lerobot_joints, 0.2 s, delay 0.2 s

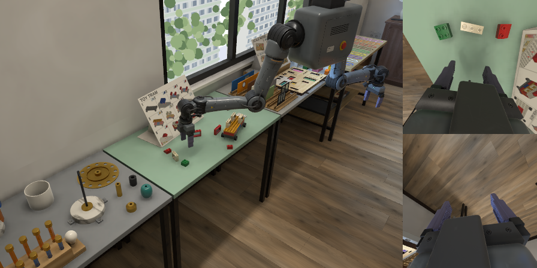R joints -3 -3 96 97 32 -96 -23, -55 -603 77, 0 0 -100, -97 26 0, 94. L joints 5 10 59 82 19 -95 8, 241 652 82, 0 -2 -100, 100 -6 0, 67. Torso joints 563. Base. Camera -1004 1425 1080, 69 -48 -54, -57 -82 0
{"right_j1.pos": -2.5, "right_j2.pos": -3.1, "right_j3.pos": 96.0, "right_j4.pos": 97.5, "right_j5.pos": 32.2, "right_j6.pos": -95.5, "right_j7.pos": -22.9, "right_grip.pos": 100, "left_j1.pos": 4.8, "left_j2.pos": 10.2, "left_j3.pos": 59.3, "left_j4.pos": 82.4, "left_j5.pos": 19.3, "left_j6.pos": -94.6, "left_j7.pos": 7.6, "left_grip.pos": 71, "t1.pos": 563.3, "forward.pos": 0.0, "left.pos": 0.0, "turn_left.pos": 0.0}

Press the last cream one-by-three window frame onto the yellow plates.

{"right_j1.pos": -2.5, "right_j2.pos": -3.0, "right_j3.pos": 96.0, "right_j4.pos": 97.5, "right_j5.pos": 32.2, "right_j6.pos": -95.5, "right_j7.pos": -22.9, "right_grip.pos": 100, "left_j1.pos": 10.7, "left_j2.pos": 21.0, "left_j3.pos": 64.3, "left_j4.pos": 63.8, "left_j5.pos": 15.7, "left_j6.pos": -87.5, "left_j7.pos": 4.9, "left_grip.pos": 71, "t1.pos": 563.3, "forward.pos": 0.0, "left.pos": 0.0, "turn_left.pos": 0.0}
